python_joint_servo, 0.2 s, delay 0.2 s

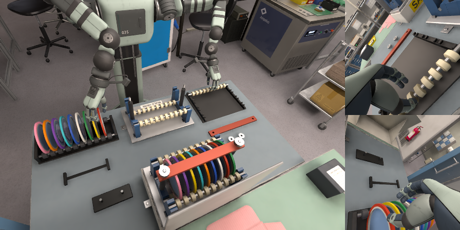R joints 134 17 36 99 67 -4 28, 549 -256 176, 0 1 -100, 64 -77 -1, 32, tips 13 16 105, 20 61 105, 6 62 106, -8 34 55. L joints 143 74 16 123 34 24 -57, 442 348 52, 0 0 -100, -100 1 0, 31, tips 12 -17 104, 20 -61 105, 5 -61 105, -8 -34 55. Torso joints 766. Base. Camera 1041 -228 734, -55 32 -77, 41 91 9
right.servo_j([2.334, 0.305, 0.631, 1.726, 1.167, -0.066, 0.493])
right.gripper.move(0.032)
right.move_thumb(0.013, 0.016, 0.105)
right.move_index(0.020, 0.061, 0.105)
right.move_middle(0.006, 0.062, 0.106)
right.move_ring(-0.008, 0.034, 0.055)
left.servo_j([2.487, 1.292, 0.282, 2.155, 0.596, 0.418, -0.990])
left.gripper.move(0.031)
left.move_thumb(0.012, -0.017, 0.104)
left.move_index(0.020, -0.061, 0.105)
left.move_middle(0.005, -0.061, 0.105)
left.move_ring(-0.008, -0.034, 0.055)
torso.move(0.766)
base.move(0.000, 0.000, 0.000)

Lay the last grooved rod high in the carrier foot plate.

right.gripper.move(0.033)
right.move_thumb(0.013, 0.017, 0.105)
left.servo_j([2.464, 1.285, 0.284, 2.152, 0.575, 0.426, -0.993])
left.move_thumb(0.012, -0.018, 0.104)
